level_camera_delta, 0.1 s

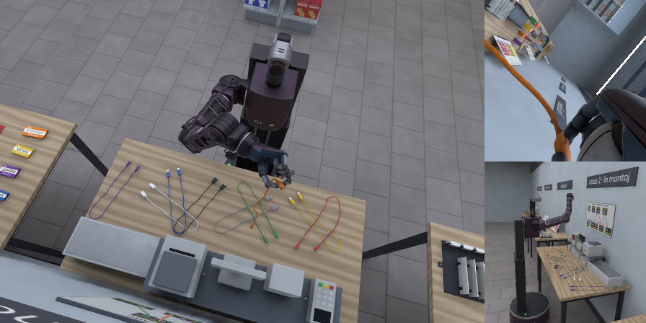R 133 632 236, 28 9 -96, 96 0 28, 3, tips 15 26 91, 16 46 92, 5 38 53, -8 37 47, -18 36 42. Base. Camera 2210, 5 90 43, 100 -6 0

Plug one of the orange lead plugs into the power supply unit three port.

R500522501500500500497t502513494i503487491m500500500r500500500l500500500 B500500500
